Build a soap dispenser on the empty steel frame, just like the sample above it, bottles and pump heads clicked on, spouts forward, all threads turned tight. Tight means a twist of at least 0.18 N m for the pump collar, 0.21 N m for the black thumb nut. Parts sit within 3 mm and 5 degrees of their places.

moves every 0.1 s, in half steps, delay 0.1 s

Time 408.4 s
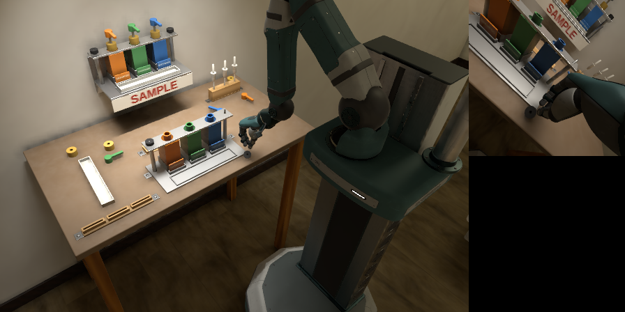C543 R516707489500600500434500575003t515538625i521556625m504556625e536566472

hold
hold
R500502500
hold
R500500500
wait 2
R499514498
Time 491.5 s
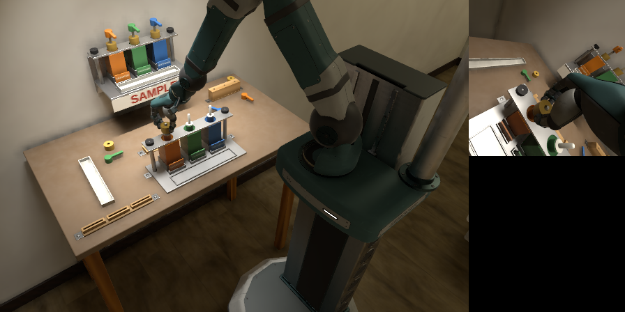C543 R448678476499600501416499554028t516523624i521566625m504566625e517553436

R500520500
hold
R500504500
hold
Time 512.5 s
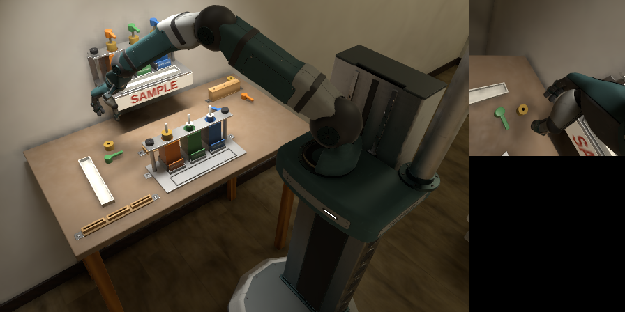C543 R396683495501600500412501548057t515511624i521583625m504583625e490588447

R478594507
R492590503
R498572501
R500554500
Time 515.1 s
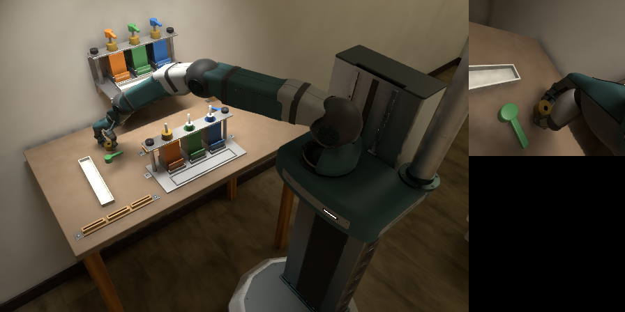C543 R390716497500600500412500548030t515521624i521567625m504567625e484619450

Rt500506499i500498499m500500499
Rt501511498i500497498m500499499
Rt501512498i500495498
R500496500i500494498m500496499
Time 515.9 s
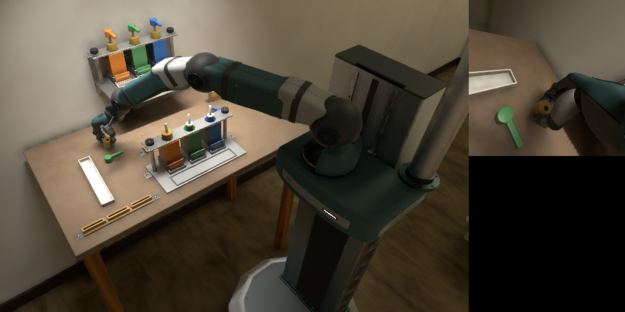C543 R390709497500600500412500548028t516523624i521566625m504566625e484613450

R503392501
R504394500
R517398501
R535404503500502500500
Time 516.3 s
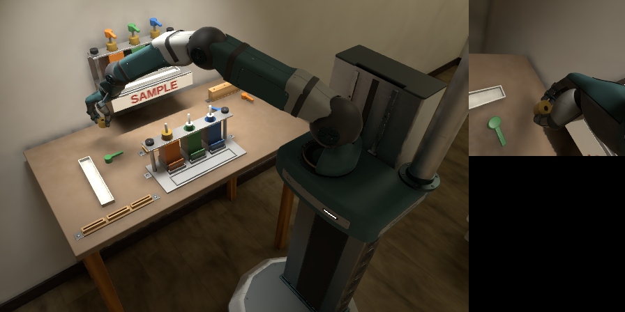C543 R390687497500600500412500548028t515523624i521566625m504566625e487596448

R564424504500506500500
R585448503499508498500
R598470501499508498500
R605486501499508498500
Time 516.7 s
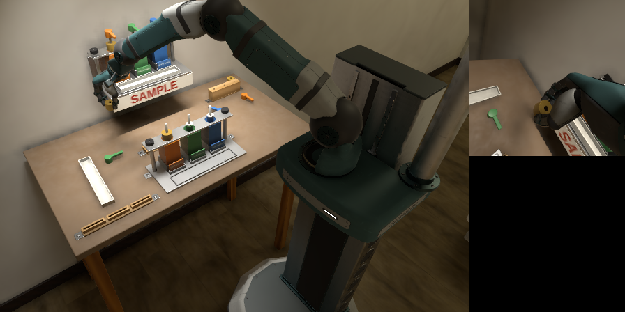C543 R403670497499600500414499551028t515523624i521566625m504566625e497577446

R608494498499510498500
R608496495499510498500
R609496492499510498500
R608496488499510498500
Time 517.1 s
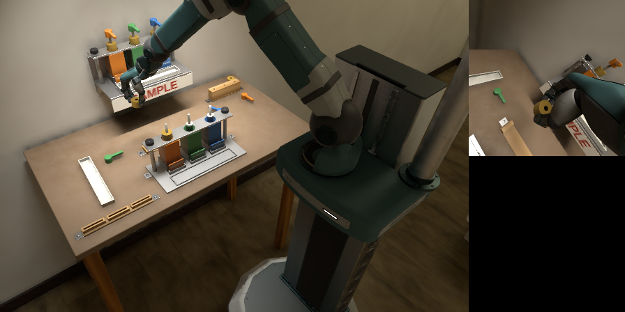C543 R425668497499600500418499557028t515523624i521566625m504566625e509562443

R607496486499510498500
R607496482499508498500
R606496480499508498500
R598496478499508498500
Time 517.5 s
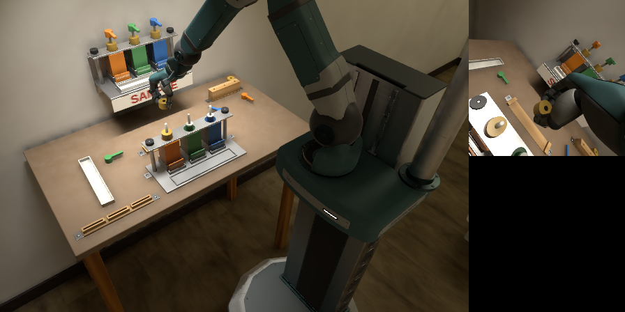C543 R448667493499600500422499563028t515523624i521566625m504566625e522551439

R575504483499508498500
R550514489
R524518497499502498500
R507516500
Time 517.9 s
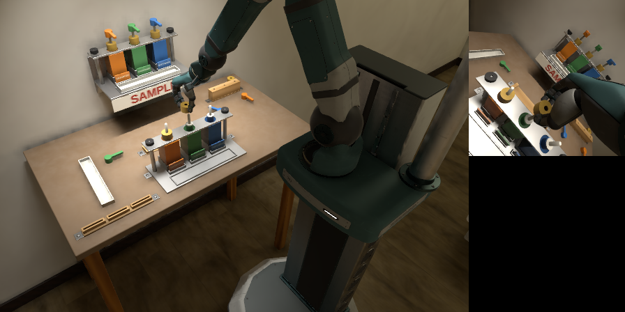C543 R464667489499600500426499567028t515523624i521566625m504566625e530546435

R501510502
R501504502
R500502500
hold
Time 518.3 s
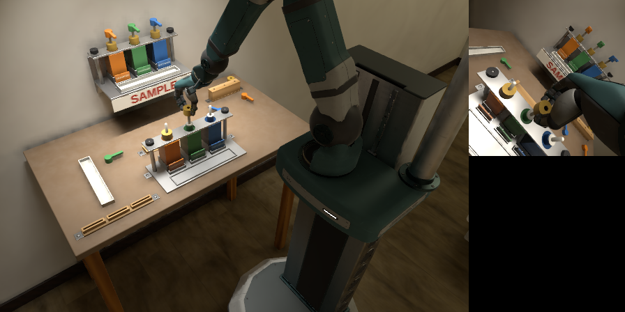C543 R465670489500600500426500567028t515523624i521566625m504566625e529547436

hold
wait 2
R498502501501498497500
R497504502501496497500
R498504501501496497500
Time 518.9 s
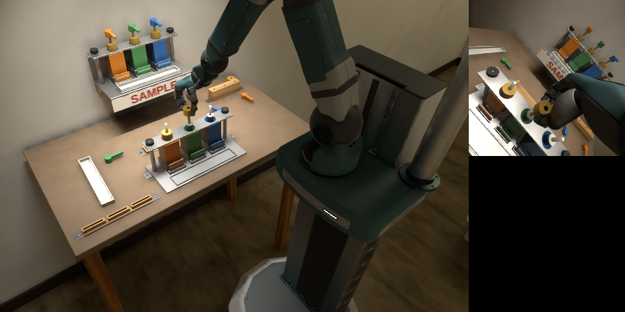C543 R465670489501600500425500567028t515523624i521566625m504566625e529547436

R498506501
R500518500499498498500
R499530498
R500532500
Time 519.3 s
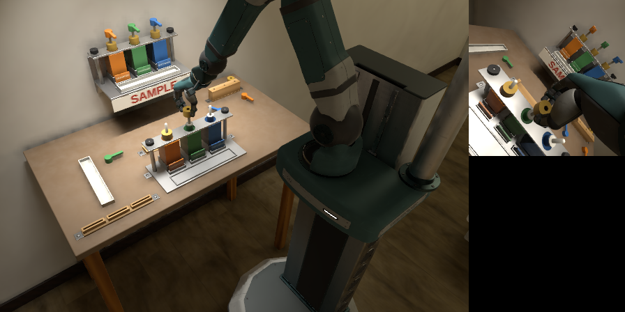C543 R465672489502600500424502565028t515523624i521566625m504566625e527548438

R500528500
R500526500
R500528500
R500524500
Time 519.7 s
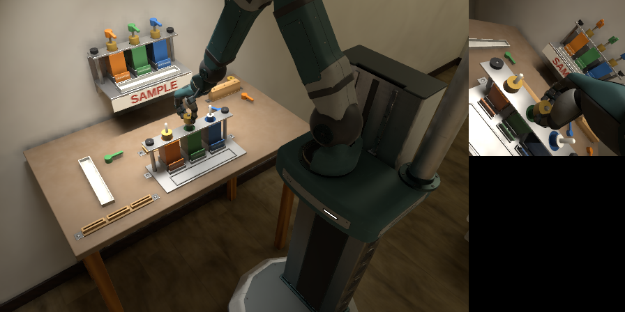C543 R465679489503600500424502565028t515523624i521566625m504566625e523551441

R500520500t501510497i499495499
hold
R500504500
hold
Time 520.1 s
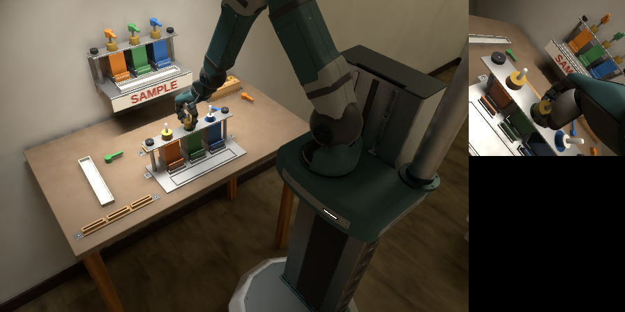C543 R465683489503600500424502565028t516523624i521566625m504566625e521554443

R500500500
R500500500500500500500t500508499i500496500m501497500
Rt500503500i500499500m500499500
R498498501t500499500i500501500m500501500
R494502509501502502500t500497500i500503500m500503500
R486504516499504503500t500495500i500505500m500505500
R481506522499504503500t500484500i500518500m500518500
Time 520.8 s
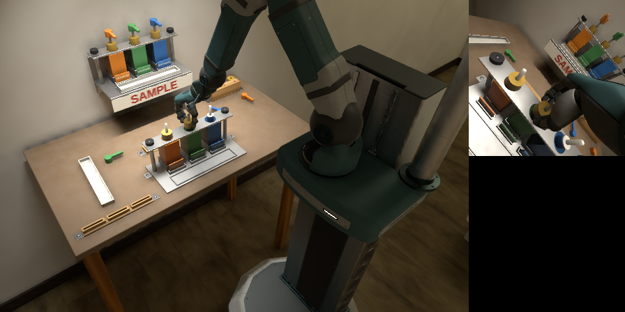C543 R464683490502600500425501566035t516518624i521568625m504568625e521554443

R477506520499504503500t500481499i500521500m500521500
R465506505499498503500t499484499i500517500m500517500
R457502492501492502500t499491499
R458500501
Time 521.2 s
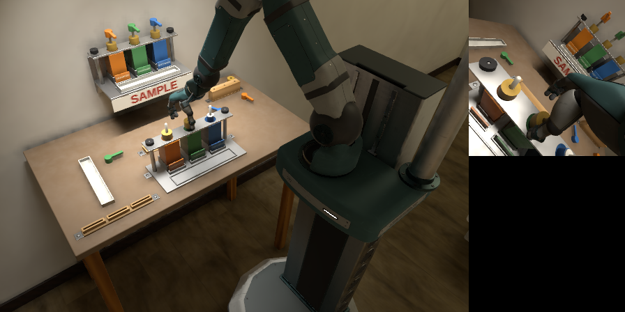C543 R458684492500600500425501566079t515495623i521589626m504589626e518556445

R466500522t500502500
R484500539500504500500t499506501
R507500548500508500500t496509501
R530500540500510500500t490509501
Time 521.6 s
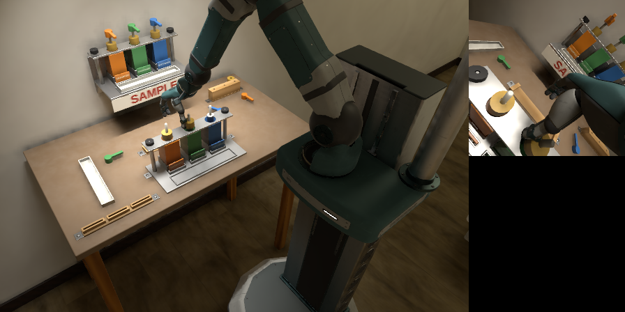C543 R453684497500600500425500566081t526495623i521590626m504590626e515559447

R544502524500508500500t489505501
R549504495500504500500t486496500
R537502469t490493499
R514502455502494499500t495491499
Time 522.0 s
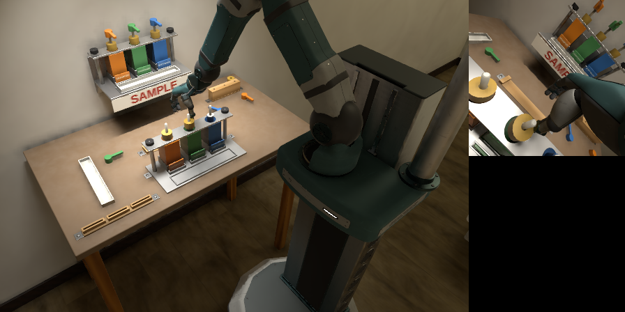C543 R461684501500600500429500571068t512507625i521590626m504591626e519558449

R493502452500490500500t499493499
R471502462500490500500t503495499
R458502475500490500500t506498500
R454500499t508502501
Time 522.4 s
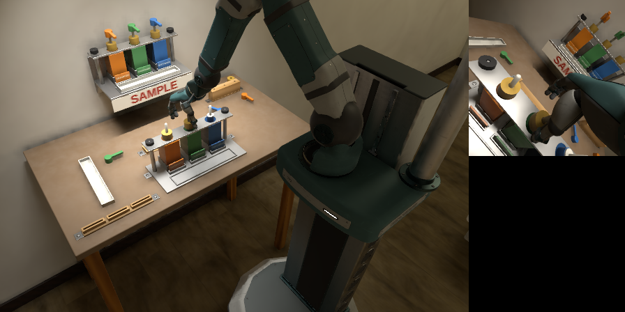C543 R459684492500600500424500566080t507495623i521590626m504591626e518557446

R461500525t507505501
R482500542500504500500t503507501
R505500549500508500500t498508501
R529500541501510502500t492507501
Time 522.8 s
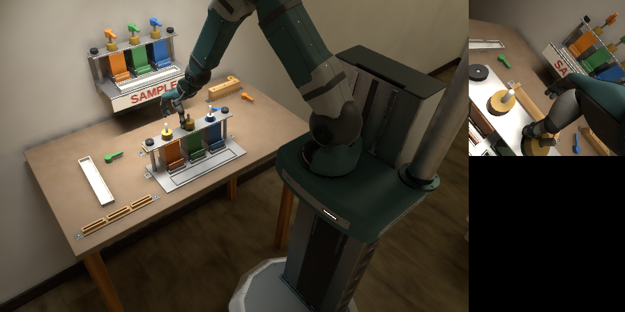C543 R453684497500600500425500566077t527499624i521590626m504591626e515560447

R543502522500510500500t490502500
R547504496t488495499
R537502472t490491499
R516502454500496500500t495489499
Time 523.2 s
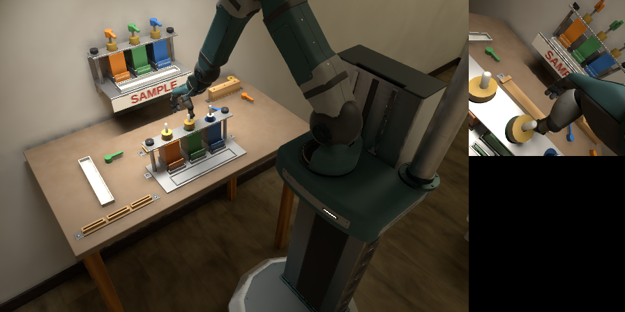C543 R461684501500600500429500570066t513509625i521590626m504591626e518559449

R494502449500492500500t499490499
R471500462500488500500t504493499
R456500476500490500500t507497500
R455500500500494500500t507501501
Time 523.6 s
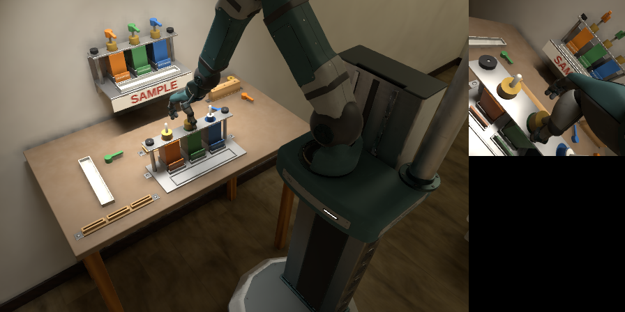C543 R458685492500600500424500565080t509495623i521590626m504591626e518557446

R463500524t506504501
R484500541500504500500t502506501
R505500549500510500500t498508501
R529500541501510502500t492507501
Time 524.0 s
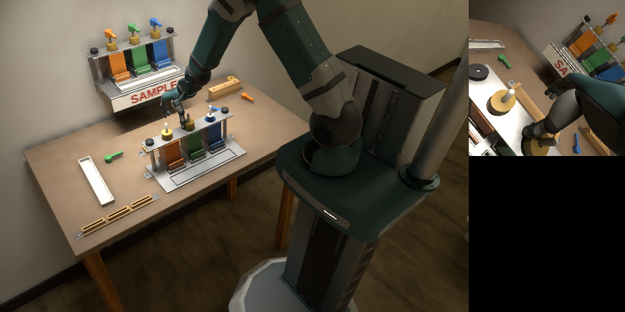C543 R453685497500600500425500566078t527498624i521590626m504591626e515560447

R546502523500508500500t486503500
R550506497500504500500t485495499
R538504471t490490499
R514502455500496500500t495489499
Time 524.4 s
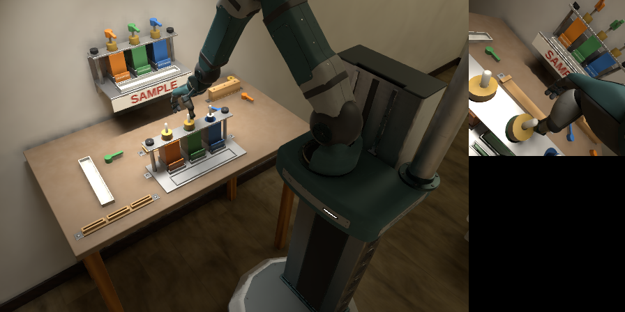C543 R461685501500600500429500570067t512508624i521590626m504591626e518559449

R490502452500490500500t500492499
R471500462500488500500t503495499
R456500476500490500500t505498500
R453500501t506501501
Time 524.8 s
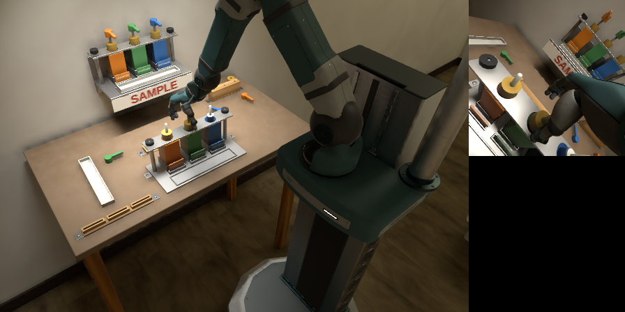C543 R459685492500600500424500565079t508496623i521590626m504591626e518557446

R461498525t506504501
R482498542500504500500t502507501
R505500549500508500500t498508501
R529500541500510500500t492507501
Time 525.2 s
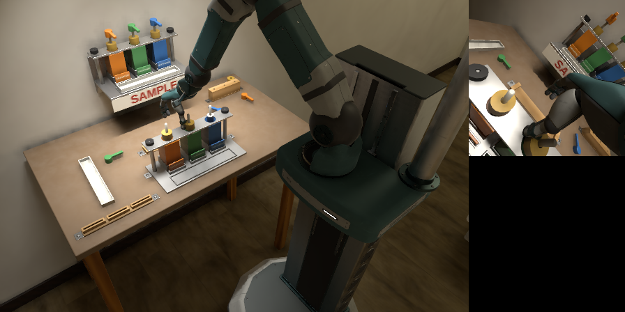C543 R453685497500600500425500566077t526498624i521590626m504591626e515560447

R547502525500508500500t486503500
R550504497500504500500t487495499
R538502471t491491499
R515500457500496500500t496490499
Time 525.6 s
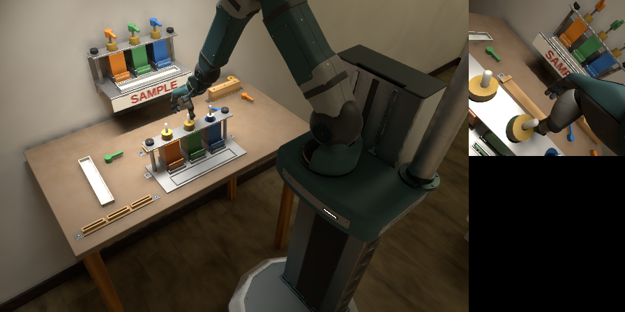C543 R461685501500600500429500570066t512509624i521590626m504591626e518559449

R491500453500492500500t500491499
R471500462500490500500t504494500
R456500476500490500500t507498500
R455500500500494500500t508501501
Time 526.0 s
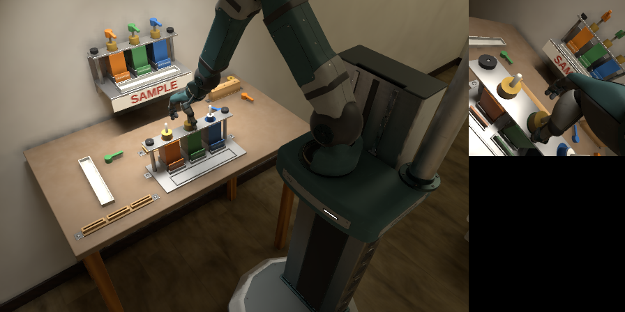C543 R458685492500600500425500566080t508495623i521590626m504591626e518557446

R461500525t506504501
R484500541500504500500t502506501
R504500547500508500500t498507501
R509500532t492507501
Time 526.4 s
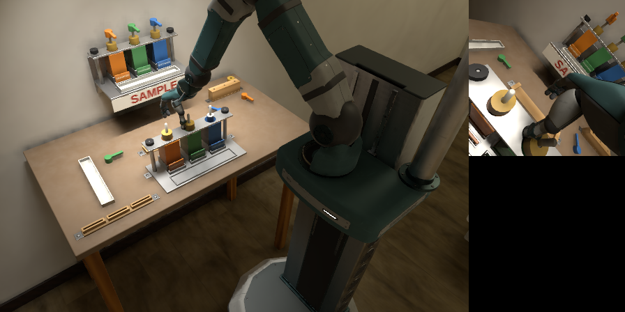C543 R453685497500600500425500566079t526496624i521590626m504591626e515560447

R502500515t491507501
R502502503t486503500
Rt483503500
R504500502t480502500
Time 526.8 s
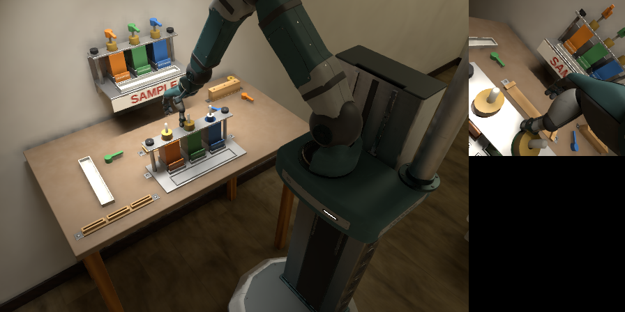C543 R454685500500600500427500568071t529504624i521590626m504591626e515561449

R520502506500502500500t481498499
R538502507500506500500t485495498
R545502493t489493499
R535500477t500496500
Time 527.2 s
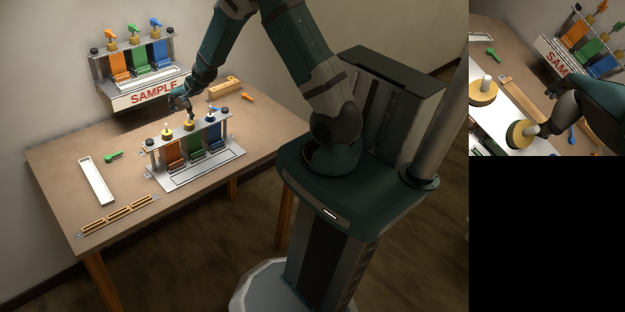C543 R459685502500600500429500570071t507505623i521590626m504591626e517560450

R513500461500496500500t508499501
R496500453502490499500t510501501
R508498452507482496500t507501501
R524496456511478491500t507502501
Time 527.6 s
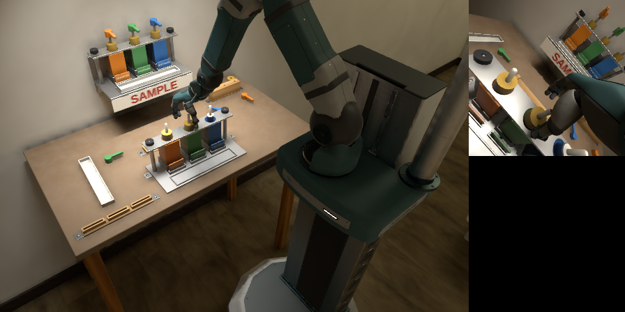C543 R462685493501600501425500566074t511501624i521590626m504591626e519557447

R519498471512474490500
R506500487514474489500t501500500
R500502496515474490500
R498500497516474492500
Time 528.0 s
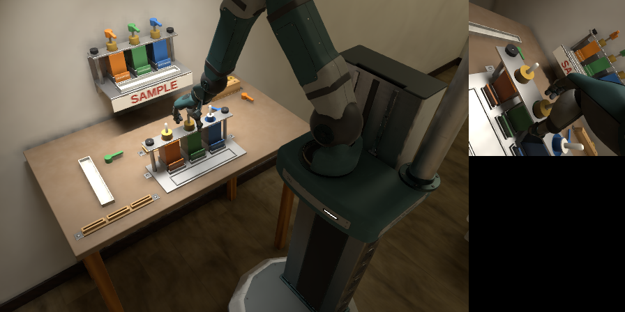C543 R465685488507599512414500551072t516503625i521590626m504591626e520554443

R500500496518474491500
R500500496516476492500
R499502498511486495500
hold
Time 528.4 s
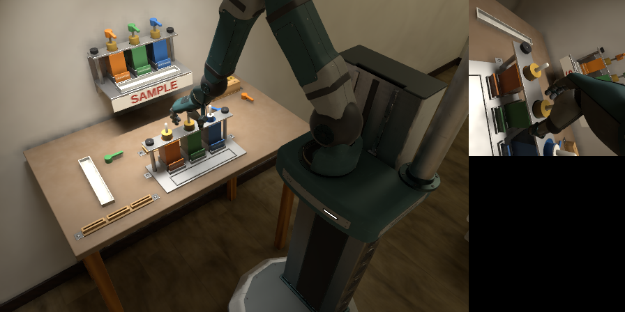C543 R465685488509596526406500534073t516503625i521590626m504591626e519554443

R500500500500500500500
hold
Rt500504500i500496500m500495500
hold
Rt499504500i500496500m500495500
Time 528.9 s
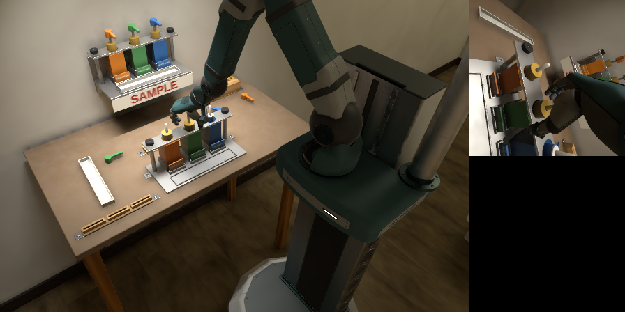C543 R465685488509596527406500534069t516504625i521588626m504588626e519555443

Rt499504500i500496500m500495500
Rt500504500i500496500m500495500
Rt500504500i500495500m500495500
Rt500504500i500495500m500495500
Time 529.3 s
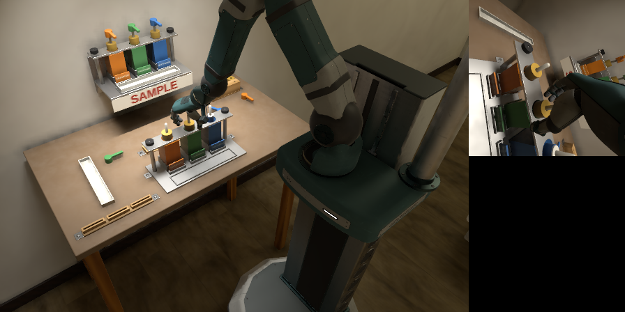C543 R465685488509596527406500534059t515509625i521583625m504582626e519555443

Rt500504500i500495500m500495500
Rt500504500i500495500m500494500
Rt500504500i501495500m500494500
Rt500504500i501495500m500494500
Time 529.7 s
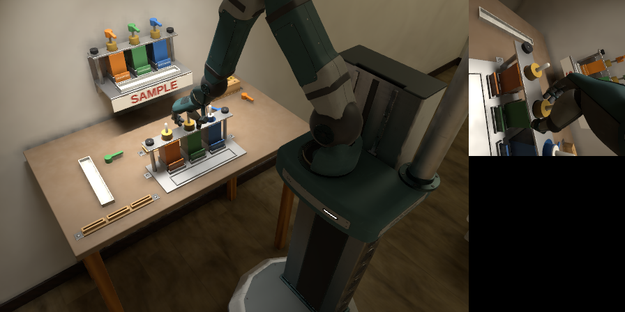C543 R465685488509596527406500534048t515513625i521577626m504575626e519555443

Rt500504500i500495500m500494500
Rt500504500i500494500m500494500
Rt500505500i500494500m500494500
Rt500505500i500494500m500494500
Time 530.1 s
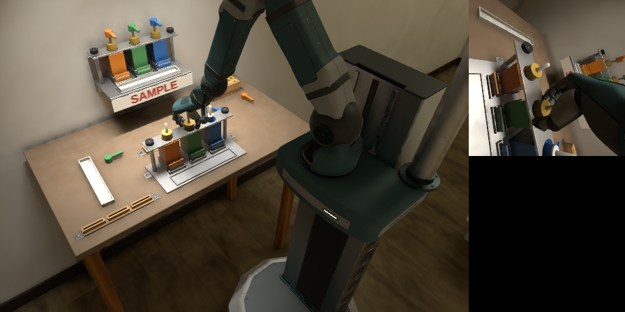C543 R465685488509596527406500534036t515518625i521570626m504568626e519555443

Rt500505500i500494500m500499500
Rt500505500i500499500m500500499
Rt500505499i500496499m500496498
R502500499t501514497i499490497m500492498
Rt502522493i499483494m501488496
R502500499498502501500t502525492i499481494m501488496
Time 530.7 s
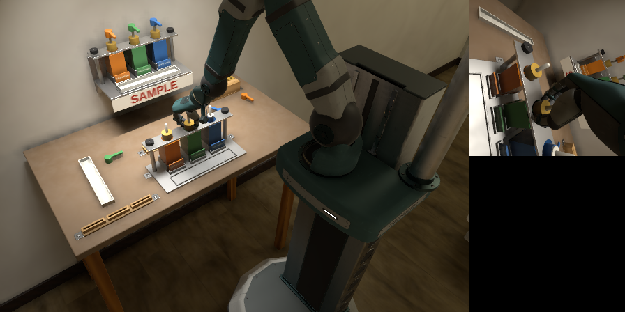C543 R465685488509596527406500534028t515523624i521567626m504566626e519555443

R501500502490512504500i499482494
R502498503483524506500
R502498503479530508500
R503498505479532511500
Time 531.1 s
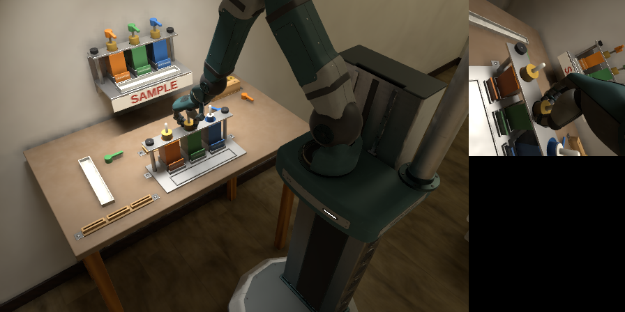C543 R465685488508598517410500544027t514524624i521565625m504566626e519555443

R505498504480534513500
R505498504481532512500t507525493i499485495
R505498504488520508500
hold
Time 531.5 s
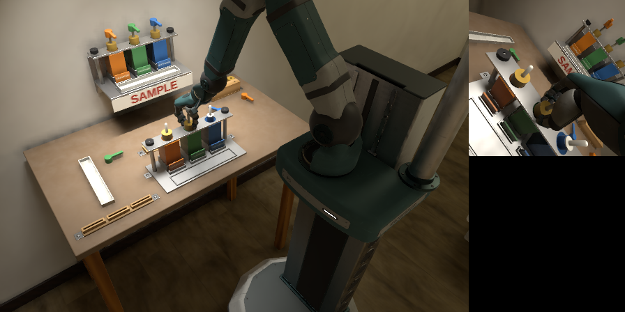C543 R465685488502600503422500563026t510524624i521564625m504567626e520555444

Rt510525493
hold
Rt508519495i499489496m500491497
R506500501t503507499i500496499m500497499
Rt499499500i500501500m500501500
Rt500497500i500503500m500503500
R503502501t500495500i499504500m500504500
Rt502484500i499518500m500515499
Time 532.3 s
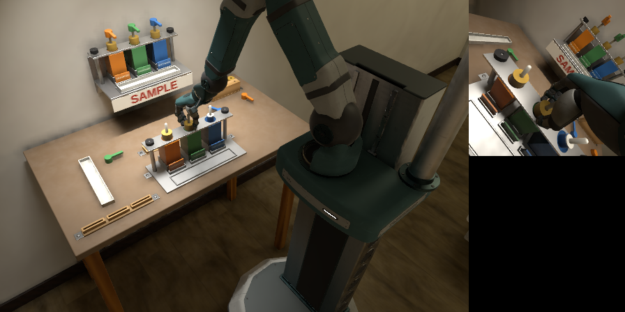C543 R465685488502600502423500564030t510522624i522567625m504569626e520555444

R502496503t503488500i499520499m500515499
R507476515502502499500t504493500i499514499m500510499
R509456532502504499500i500503500m500503500
R497456562502506499500i500498500
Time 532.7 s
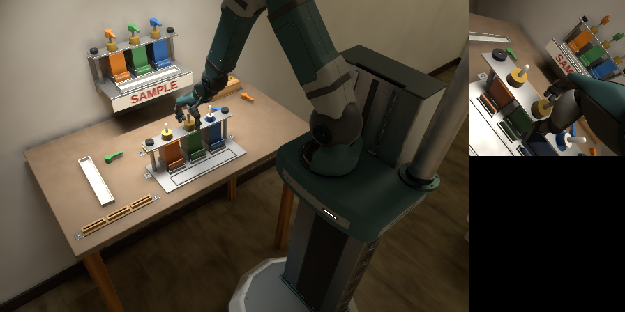C543 R466683490502600502424500565059t513510624i521585625m504583625e521554443

R478468588503506498500
R461482599
R453488597503502498500
R451496591502502499500
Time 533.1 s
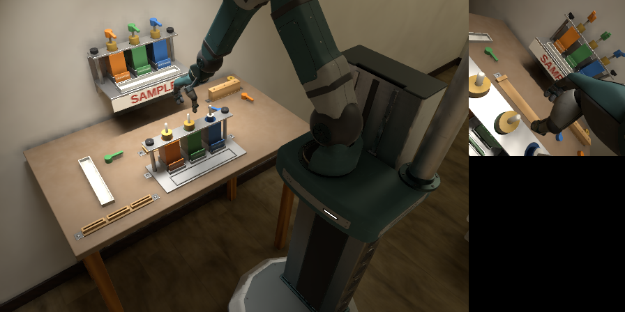C543 R462676506503600504426500567058t515510624i521583625m504584625e522555447

R454506584502502499500
R466526558
R483540530
R495536510
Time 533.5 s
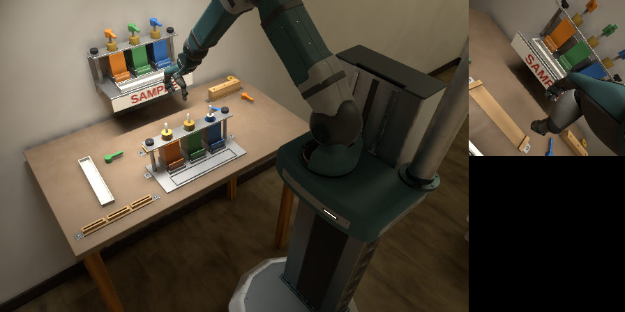C543 R452678523505600504427501568058t515510624i521583625m504584625e517565456

R499524503
R500512500
hold
hold
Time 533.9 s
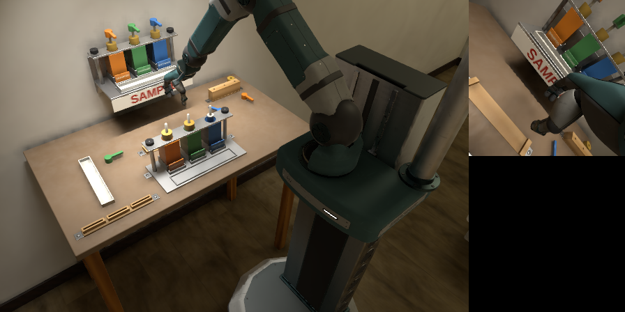C543 R451683524505600505427500568058t515510624i521583625m504584625e514568458

hold
B496500502
B485500508
B470500515
